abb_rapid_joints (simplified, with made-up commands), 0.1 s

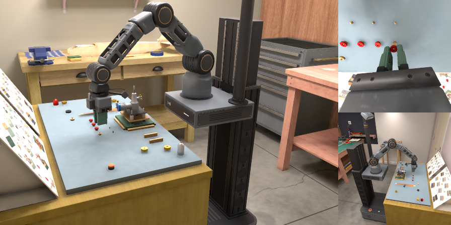R joints -13 42 91 0 47 2, 556 111 78, 0 0 -100, -18 98 0, 15. Torso joints 532. Base. Camera 852 1285 550, -42 -84 -34, -90 44 2
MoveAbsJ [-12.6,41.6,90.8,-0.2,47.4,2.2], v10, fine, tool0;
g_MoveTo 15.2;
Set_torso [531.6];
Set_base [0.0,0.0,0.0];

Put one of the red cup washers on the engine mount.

MoveAbsJ [-13.0,33.6,100.8,-0.2,45.9,-1.4], v400, fine, tool0;
g_MoveTo 0.1;
Set_base [0.2,0.0,0.0];
